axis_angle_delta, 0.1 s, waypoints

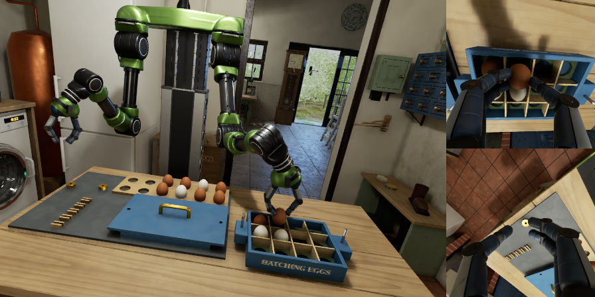R 468 -303 180, 11 -8 -99, -82 56 -14, 25, tips 0 -22 145, 12 20 146, -12 20 146. L 584 498 94, 0 7 -100, 0 100 7, 27, tips 0 22 145, 12 -23 147, -12 -23 147. Base. Camera 1275 336 501, -95 -6 -32, -10 99 12

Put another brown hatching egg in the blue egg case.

right position: 0.0 0.0 0.0; rotation: 0.99 -0.12 -0.10 0.6; gripper: 2.5; thumb: 0.0 0.0 0.0; index: 0.0 0.0 0.0; middle: 0.0 0.0 0.0
left position: 0.0 -0.1 -3.0; rotation: 1.00 -0.03 -0.04 0.4; gripper: 1.3; thumb: 0.0 -0.8 -0.2; index: 0.0 0.8 -0.2; middle: 0.0 0.8 -0.2
base: 0.0 -0.1 0.0
